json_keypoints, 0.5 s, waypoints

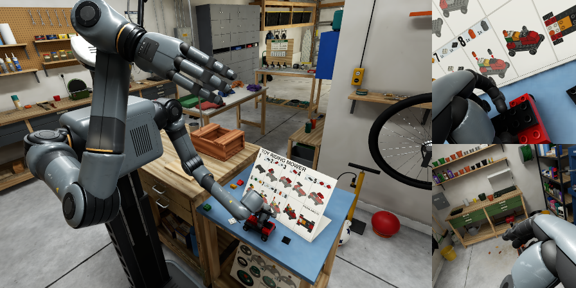R 536 12 1609, 33 75 -57, 91 -41 -1, 96, tips 17 -13 122, 29 106 123, 6 107 125, -18 107 121. L 462 363 875, 2 -7 -100, 20 -98 7, 14, tips 17 -25 108, 26 -66 109, 6 -45 63, -14 -43 56. Base. Camera 832 -306 1687, -61 65 -46, 75 66 -7
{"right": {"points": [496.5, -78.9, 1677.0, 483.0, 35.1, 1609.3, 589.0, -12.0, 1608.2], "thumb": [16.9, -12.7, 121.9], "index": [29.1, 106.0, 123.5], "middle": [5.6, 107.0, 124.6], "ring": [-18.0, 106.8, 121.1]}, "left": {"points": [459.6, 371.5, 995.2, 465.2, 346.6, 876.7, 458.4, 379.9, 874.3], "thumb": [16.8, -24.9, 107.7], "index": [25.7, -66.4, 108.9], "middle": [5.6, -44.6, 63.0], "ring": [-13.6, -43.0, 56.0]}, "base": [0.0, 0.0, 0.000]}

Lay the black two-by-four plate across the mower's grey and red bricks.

{"right": {"points": [497.6, -77.7, 1676.7, 484.1, 36.2, 1608.8, 590.1, -10.9, 1607.7], "thumb": [16.8, -12.7, 121.9], "index": [29.1, 105.9, 123.5]}, "left": {"points": [459.1, 371.8, 989.3, 462.8, 353.3, 870.4, 458.8, 372.9, 868.9], "thumb": [18.7, -35.6, 103.1], "index": [24.7, -54.7, 103.9], "middle": [5.6, -44.6, 62.9], "ring": [-13.4, -42.6, 56.3]}}
